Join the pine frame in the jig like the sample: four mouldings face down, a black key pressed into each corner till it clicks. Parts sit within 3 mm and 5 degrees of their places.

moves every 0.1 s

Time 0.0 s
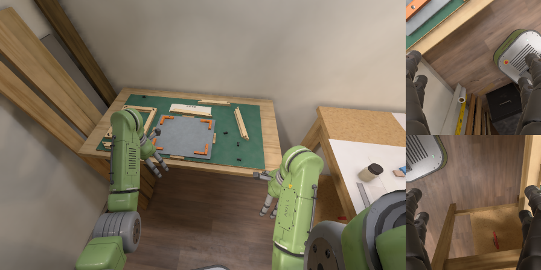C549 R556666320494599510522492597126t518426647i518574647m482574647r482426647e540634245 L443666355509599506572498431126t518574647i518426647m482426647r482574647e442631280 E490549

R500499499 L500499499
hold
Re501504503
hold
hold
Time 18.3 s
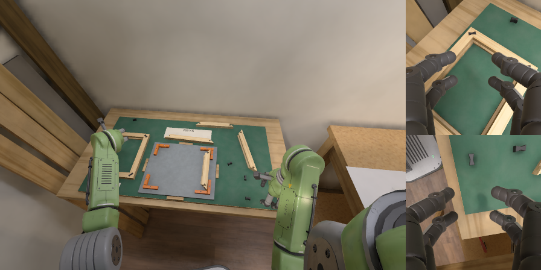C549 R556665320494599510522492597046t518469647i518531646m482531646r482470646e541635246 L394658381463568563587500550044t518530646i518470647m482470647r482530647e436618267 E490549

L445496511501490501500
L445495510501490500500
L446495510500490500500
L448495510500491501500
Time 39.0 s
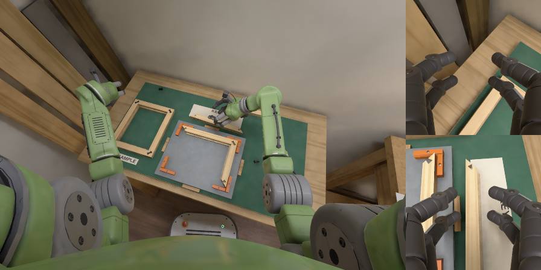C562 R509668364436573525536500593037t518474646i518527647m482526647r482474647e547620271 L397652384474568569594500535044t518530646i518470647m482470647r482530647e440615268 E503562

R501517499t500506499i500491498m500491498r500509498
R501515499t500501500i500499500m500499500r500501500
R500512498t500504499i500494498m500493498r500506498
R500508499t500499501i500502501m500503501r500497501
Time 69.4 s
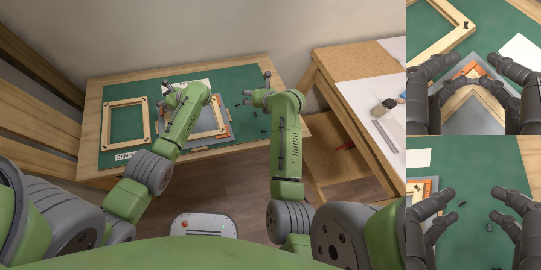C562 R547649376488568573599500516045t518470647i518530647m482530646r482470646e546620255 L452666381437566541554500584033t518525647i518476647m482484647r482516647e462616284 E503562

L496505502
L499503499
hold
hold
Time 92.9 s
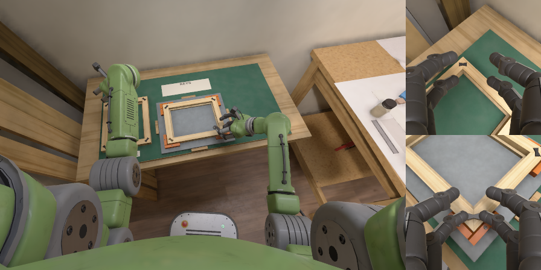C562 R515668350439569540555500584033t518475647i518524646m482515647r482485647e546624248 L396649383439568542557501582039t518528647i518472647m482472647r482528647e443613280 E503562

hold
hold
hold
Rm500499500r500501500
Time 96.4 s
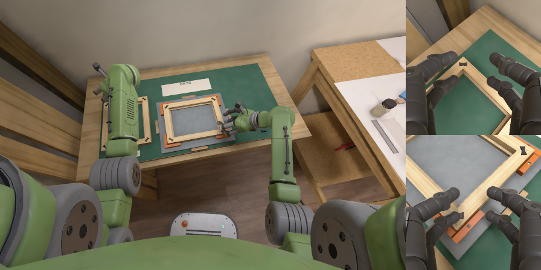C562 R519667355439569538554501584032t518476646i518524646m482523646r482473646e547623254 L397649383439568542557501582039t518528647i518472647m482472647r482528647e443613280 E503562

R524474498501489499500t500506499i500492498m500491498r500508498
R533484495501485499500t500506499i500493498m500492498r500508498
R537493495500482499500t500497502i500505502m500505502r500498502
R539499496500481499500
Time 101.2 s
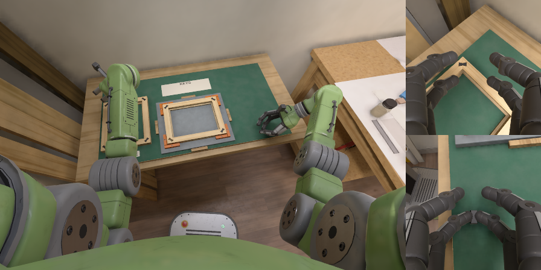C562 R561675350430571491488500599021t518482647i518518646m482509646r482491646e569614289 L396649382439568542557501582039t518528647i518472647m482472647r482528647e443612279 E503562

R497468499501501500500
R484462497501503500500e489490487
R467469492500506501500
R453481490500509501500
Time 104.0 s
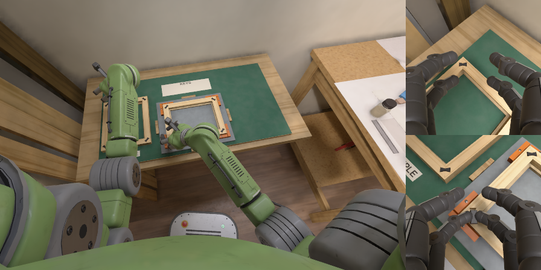C562 R461666338444571542555494584021t518482647i518518646m482509646r482492646e542623249 L397649383439568542557501582039t518528647i518472647m482472647r482528647e443613280 E503562

R496503502
R499504500
hold
hold
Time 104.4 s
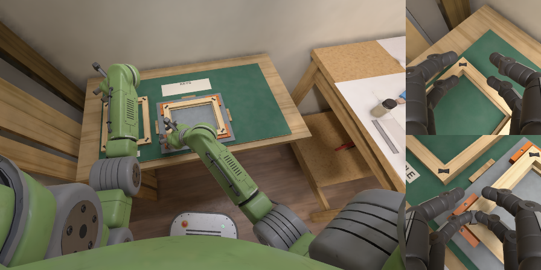C562 R460668339444571542555494584021t518482647i518518646m482509646r482492646e541623250 L397649383439568542557501582039t518528647i518472647m482472647r482528647e443613280 E503562

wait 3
R501500499
hold
hold
R501499499
hold
hold
R500499498
R500498498501501500500
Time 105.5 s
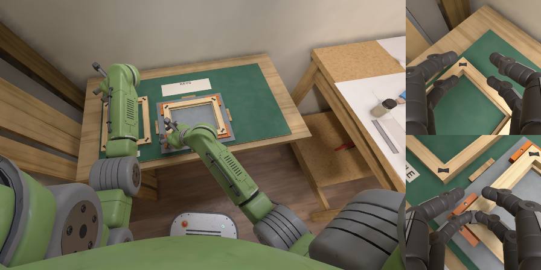C562 R460668339444571542555494584021t518482647i518518646m482509646r482492646e541623250 L397649383439568542557501582039t518528647i518472647m482472647r482528647e443613280 E503562

R500499498
R500501499
hold
R501501499
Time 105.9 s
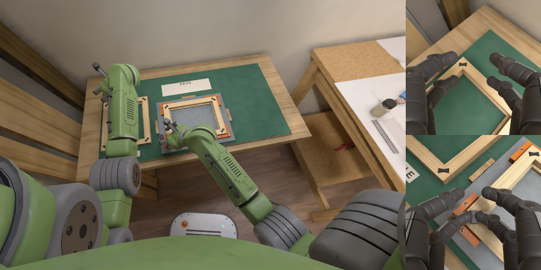C562 R460668338444571543555493583021t518482647i518518646m482509646r482492646e541623249 L397649383439568542557501582039t518528647i518472647m482472647r482528647e443613280 E503562

hold
hold
hold
Rm500497499r500502499
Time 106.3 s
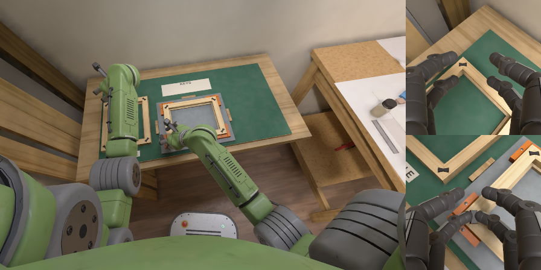C562 R460668338444571543555493583021t518482647i518518646m482509646r482492646e541623249 L397649383439568542557501582039t518528647i518472647m482472647r482528647e443613280 E503562

Rm500499500r500501500
Rt500499500i500501500m500501500r500499500
Rt500498500i500502500m500501500r500499500
Rt500497500i500503500m500502500r500498500
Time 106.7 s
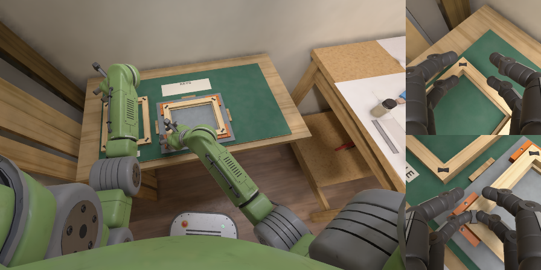C562 R460668338444571543555493583023t518481647i518519646m482511647r482490646e541623249 L397649383439568542557501582039t518528647i518472647m482472647r482528647e443613280 E503562

Rt500496500i500504500m500503500r500497500
Ri500504500m500509500r500490500
Rt500499500i500501500m500509500r500489500
Rt500501500i500499500r500490500
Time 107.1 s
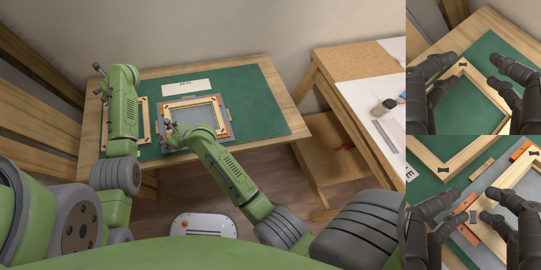C562 R460668338444571543555493583030t518477647i518523646m482517647r482483646e541623249 L397649383439568542557501582039t518528647i518472647m482472647r482528647e443613280 E503562

Rm500504500r500492500
Rr500494501
hold
Rr500499501
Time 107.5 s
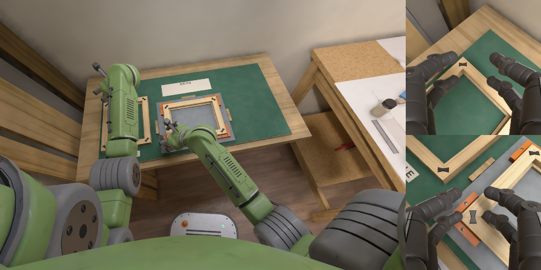C562 R460668338444571543555493583027t518478647i518521646m482521647r482476647e541623249 L397649383439568542557501582039t518528647i518472647m482472647r482528647e443613280 E503562

Rr500502500
Rr500503500
R501498500
R502495501
R505494504499500501500
R508497508497500502500
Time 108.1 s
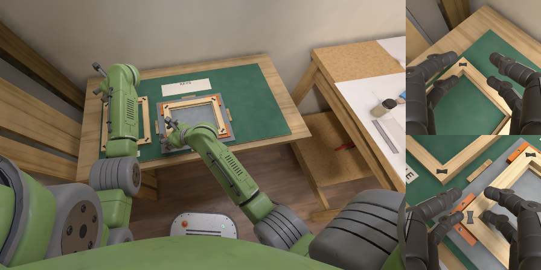C562 R461667340443571542555495583027t518478647i518521646m482521647r482478647e541623250 L397649383439568542557501582039t518528647i518472647m482472647r482528647e443613280 E503562

R509499509496500503500
R507500507496500502500
R505503504
R502509501499500501500
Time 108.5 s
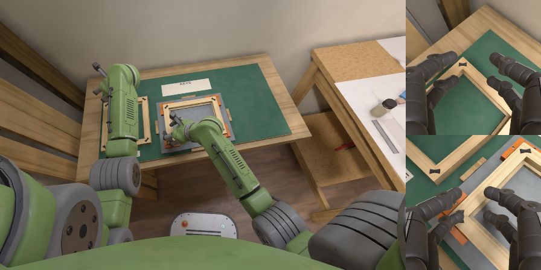C562 R464668342442571539555500583027t518478647i518521646m482521647r482478647e540623252 L397649383439568542557501582039t518528647i518472647m482472647r482528647e443613280 E503562

R500513499
R500515499
R500515500
R501515500
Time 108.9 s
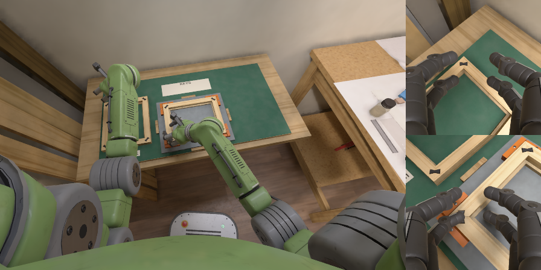C562 R463669344440570539555501583027t518478647i518521646m482521647r482480644e540624254 L396649383439568542557501582039t518528647i518472647m482472647r482528647e443613282 E503562

hold
Rr500498503
Rr500498504
R501506499t500494500i500506500m500506500r500491504
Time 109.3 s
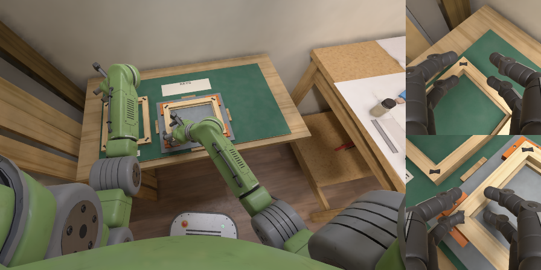C562 R463669344440570539555502583027t518478647i518521646m482521647r482479645e540624254 L396649383439568542557501582039t518528647i518472647m482472647r482528647e443613281 E503562

R501491499t500489500i500512500m500512500r500484504
R508477499501498498500t500484500i500516500m500516500r500475502
R520464499501494499500
R537467497500489499500r500493499
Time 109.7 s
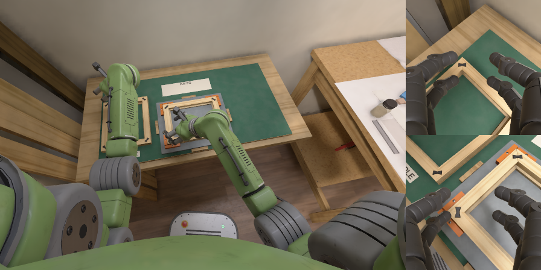C562 R469659342440571535551500586058t518463647i518536647m482536647r482457648e541621251 L397649382440568541557501582039t518528647i518472647m482472647r482528647e444613280 E503562

R549476496500486498500r500502499
R556485496499484498500r500505499
R558489498499483498500
R558491499499483498500
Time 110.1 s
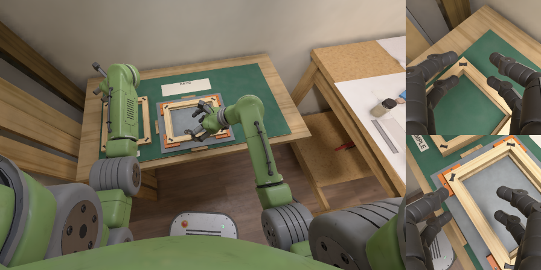C562 R490653341435573521531500595060t518462647i518538646m482538647r482461647e544618252 L396649383439568542557501582039t518528647i518472647m482472647r482528647e443613280 E503562

R557492498499483497500
R557493497499483497500
R557493497500483497500
R553493497500485498500
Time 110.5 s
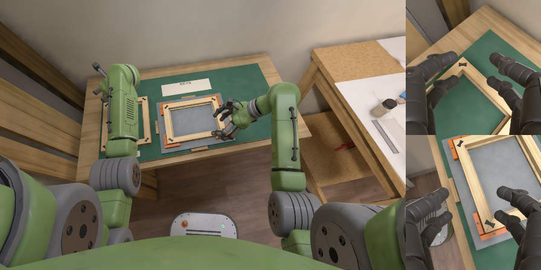C562 R513650340434575506508499600060t518462647i518538646m482538647r482461647e547613259 L397649383439568542557501582039t518528647i518472647m482472647r482528647e443613280 E503562

R545494497499487498500
R531495497499491498500
R515497498
hold
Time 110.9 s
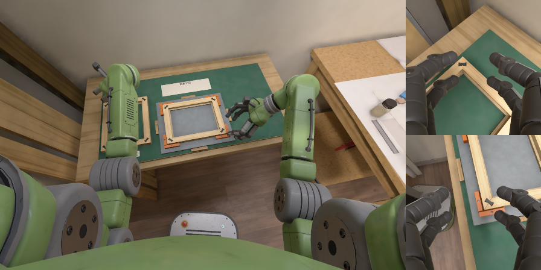C562 R524649339435576498498500600060t518462647i518538646m482538647r482461647e549609264 L396649382439568542557501582039t518528647i518472647m482472647r482528647e443613280 E503562

hold
hold
hold
hold
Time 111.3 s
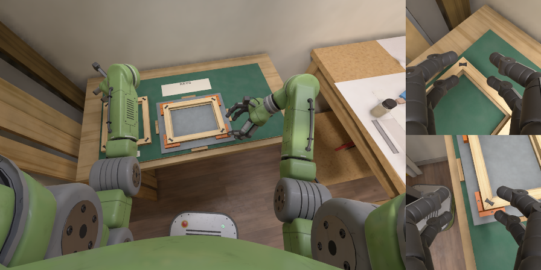C562 R524649339436576498498500600060t518462647i518538646m482538647r482461647e550609265 L396649383439568542557501582039t518528647i518472647m482472647r482528647e443613280 E503562

hold
hold
hold
hold
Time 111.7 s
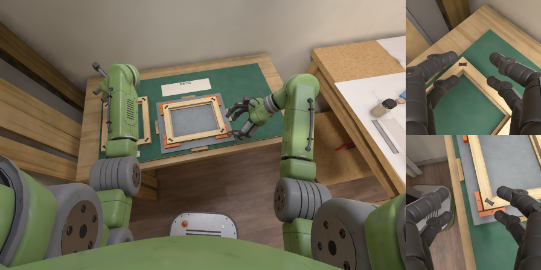C562 R524649339436576498498500600060t518462647i518538646m482538647r482461647e550609265 L396649383439568542557501582039t518528647i518472647m482472647r482528647e443613280 E503562

hold
hold
hold
hold
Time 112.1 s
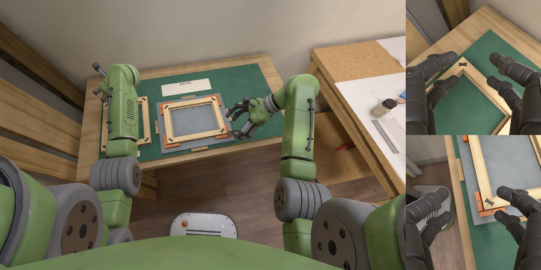C562 R524649339436576498498500600060t518462647i518538646m482538647r482461647e550609265 L396649383439568542557501582039t518528647i518472647m482472647r482528647e443613280 E503562

done
